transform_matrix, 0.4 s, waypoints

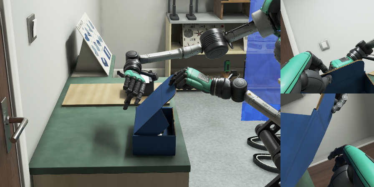R 614 -13 133, 31 62 -72, -41 77 48, 54, tips 15 0 125, 15 94 125, 6 44 74, -10 40 66, -22 39 59. L 467 -6 198, 74 -40 -54, -59 1 -81, 0, tips 16 -48 121, 16 -59 124, 7 -45 63, -10 -42 56, -22 -42 51. Base. Camera 593 1365 682, -1 -94 -35, -100 1 -1
right matrix: -0.857 -0.415 0.306 0.614 -0.151 0.770 0.620 -0.013 -0.493 0.485 -0.723 0.133; gripper: 0.054; thumb: 0.015 0.000 0.125; index: 0.015 0.094 0.125; middle: 0.006 0.044 0.074; ring: -0.010 0.040 0.066; little: -0.022 0.039 0.059
left matrix: -0.331 -0.587 0.738 0.467 -0.916 0.012 -0.401 -0.006 0.227 -0.809 -0.542 0.198; gripper: 0.000; thumb: 0.016 -0.048 0.121; index: 0.016 -0.059 0.124; middle: 0.007 -0.045 0.063; ring: -0.010 -0.042 0.056; little: -0.022 -0.042 0.051
base: 0.000 0.000 0.000

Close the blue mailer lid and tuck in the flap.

right matrix: -0.857 -0.413 0.307 0.614 -0.151 0.772 0.618 -0.013 -0.492 0.484 -0.724 0.133; thumb: 0.015 -0.001 0.125; middle: 0.006 0.044 0.073; ring: -0.010 0.040 0.065; little: -0.021 0.039 0.059
left matrix: -0.332 -0.587 0.738 0.469 -0.915 0.012 -0.403 -0.007 0.228 -0.809 -0.541 0.199; thumb: 0.020 -0.076 0.104; index: 0.022 -0.028 0.107; middle: 0.007 -0.044 0.064; ring: -0.010 -0.043 0.056; little: -0.022 -0.042 0.050
